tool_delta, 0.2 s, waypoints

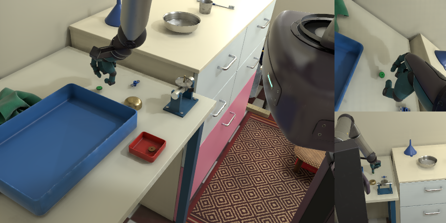R -165 562 874, -3 100 3, -71 -4 70, 13, tips 18 27 106, 17 67 107, 7 44 74, -10 40 66, -22 39 59. Camera 1373, 4 61 79, 100 -7 0

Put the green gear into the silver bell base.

R501500503499500500501t500500500i500500500m500500500r500500500l500500500
